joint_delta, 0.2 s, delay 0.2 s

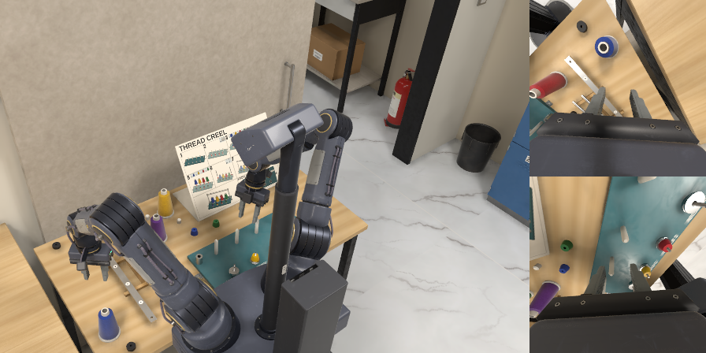R joints 34 30 29 115 -30 48 -98, 380 -230 120, -10 22 -97, -92 -40 0, 44. L joints 8 15 -8 112 -23 50 -41, 388 328 182, 0 0 -100, 65 76 0, 44. Torso joints 575. Base. Camera -657 625 1436, 57 -51 -64, -62 -78 7

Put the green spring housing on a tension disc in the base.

R400611466350495506674500 L500499500500500501499500
